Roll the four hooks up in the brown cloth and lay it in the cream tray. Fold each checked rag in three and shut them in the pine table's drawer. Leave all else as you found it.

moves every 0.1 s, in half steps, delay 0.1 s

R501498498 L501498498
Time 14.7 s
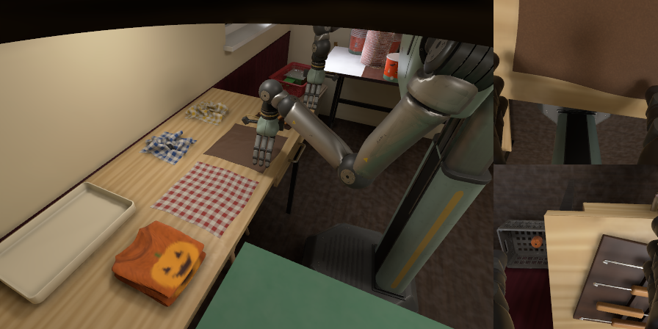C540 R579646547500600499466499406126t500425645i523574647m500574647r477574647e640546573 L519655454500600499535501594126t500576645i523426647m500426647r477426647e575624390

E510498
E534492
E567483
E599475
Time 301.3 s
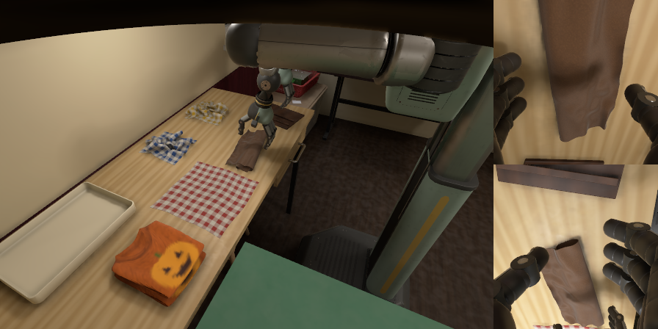C540 R532631510492600504589509454050t500466645i523533647m500533647r477533647e586523550 L508647465485599508409483537093t500555645i523444647m500445647r477445647e501542397

L503520501495494487500t500498500i500504500m500504500r500504500
L503520501495492487500i500504500m500504500r500504500
L503520501496492489500i500504500m500505500r500504500
L502520499494494490500t500498500i500504500r500504500
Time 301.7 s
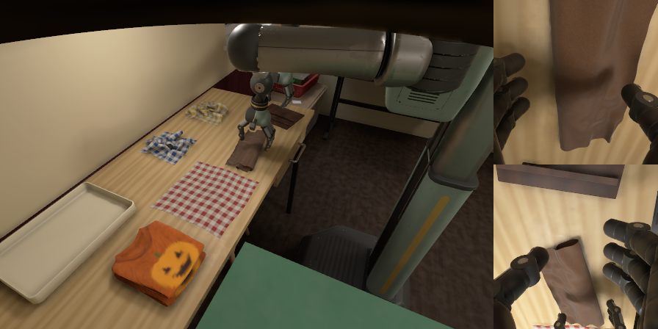C540 R532631510492600504589509454050t500466645i523533647m500533647r477533647e586523550 L508652465495600503406494532086t500552645i523448647m500448647r477448647e502546399

L501518497
L501518497t500499500i500501500m500501500r500501500
L502518499t500496500i500502500m500503500r500502500
L502518499t500499500i500501500m500500499r500501500
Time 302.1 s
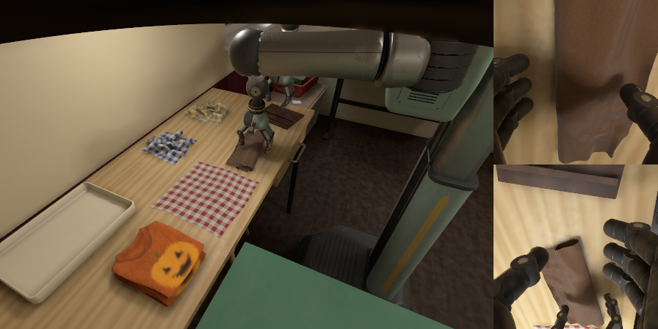C540 R532631511492600504589509454050t500466645i523533647m500533647r477533647e586523550 L508656465500600500405500530081t500551645i523451647m500452647r477452647e503549401

L502518499t500498500i500502500m500502500r500502500
L501516497t500500499i500500499m500499500r500499500
L501512497i500499500r500499500
L501510497i500499500r500499500
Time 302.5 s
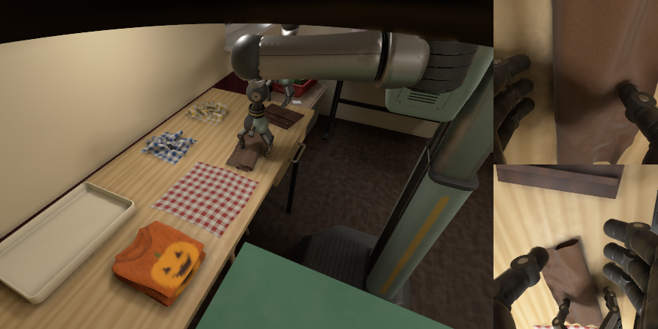C540 R532631510492600504589509454050t500466645i523533647m500533647r477533647e586523550 L508660465500600500405500530078t500549645i523453647m500453646r477453647e503552402

hold
hold
L502498499t500498501i500502500m500502500r500501500
Li500501500m500501500
L500500500t500494501i500503500m500503500r500503500
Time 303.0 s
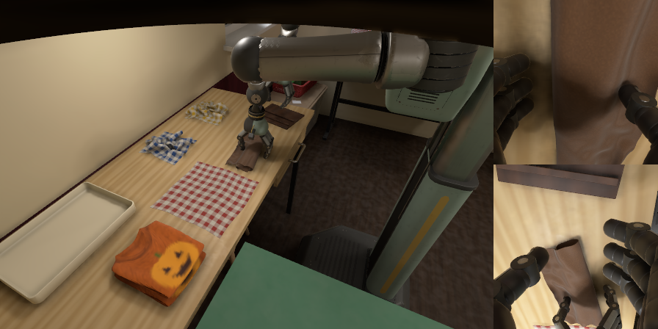C540 R532631510492600504589509454050t500466645i523533647m500533647r477533647e586523550 L508662465499600500405500530077t500549645i523453647m500453647r477452647e504552402

Lt500497500
L499498498t500497500i500505500m500505500r500505500
L499498498t500498500i500505500r500505500
L499498498t500498500i500505500m500505500r500505500
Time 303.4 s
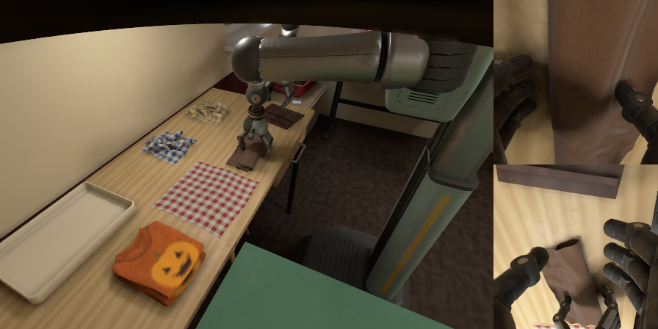C540 R532631510492600504589509454050t500466645i523533647m500533647r477533647e586523550 L508662465499600500405500530072t500546645i523456647m500456647r477456647e504553403

L499498498t500498500i500504500r500504500
Lt500496500i500505500m500504500r500505500
L499498498t500496500m500504500
Lt500494500i500505500m500505500r500505500
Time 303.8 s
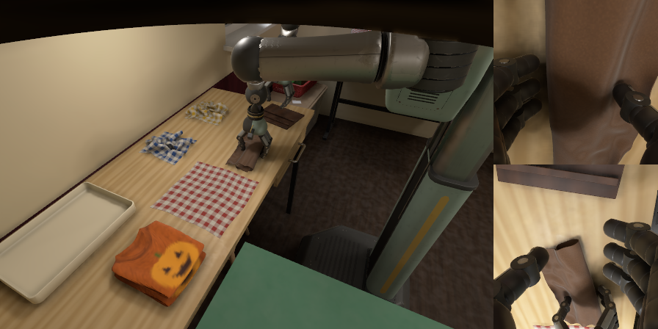C540 R532631510492600504589509454050t500466645i523533647m500533647r477533647e586523550 L507662466499600500405500530064t500543645i523461647m500461647r477461647e504553403

L500498500i500505500m500505500r500505500
Lt500495500i500505500m500505500r500505500
Lt500495500
Lt500495500
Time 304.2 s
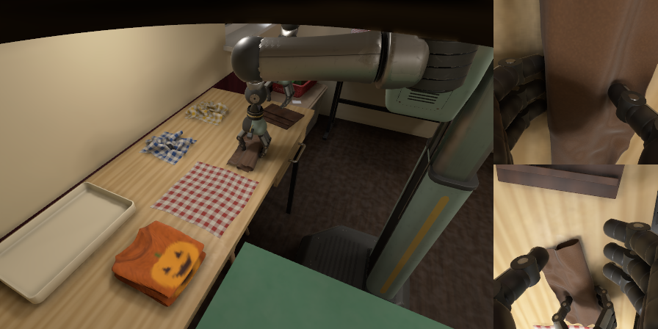C540 R532631510492600504589509454050t500466645i523533647m500533647r477533647e586523550 L507662466499600500405500530056t500539645i523465647m500466647r477466647e504552403

Lt500499500i500501500m500501500
Lt500495499i500503499m500503499r500503499
Lt500490498i500505499m500505499r500506499
Lt500488498i500507499m500506499r500507499
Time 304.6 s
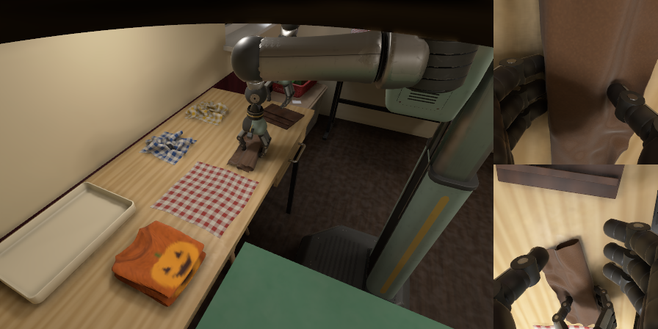C540 R532631510492600504589509454050t500466645i523533647m500533647r477533647e586523550 L507662466499600500405499530054t500538645i523466646m500467646r477467647e504552403

Lt500488498m500506499
Lt500490498i500507499m500506499r500506499
Lt500490498m500507499r500506499
Li500507499
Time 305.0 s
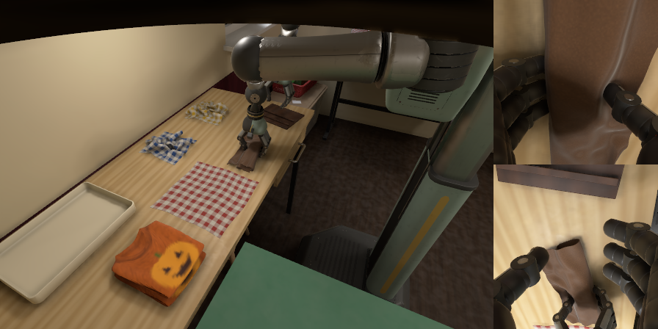C540 R532631510492600504589509454050t500466645i523533647m500533647r477533647e586523550 L507662466499600500405499530048t500534644i523468646m500469646r477470646e504552403

hold
hold
hold
hold
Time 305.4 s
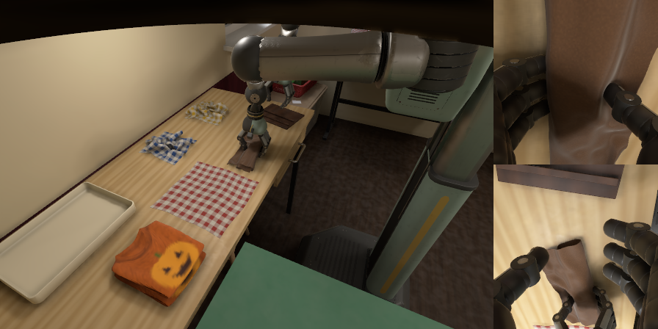C540 R532631510492600504589509454050t500466645i523533647m500533647r477533647e586523550 L507662466499600500405499530047t500534644i523469646m500469646r477471646e504552403

hold
hold
hold
hold
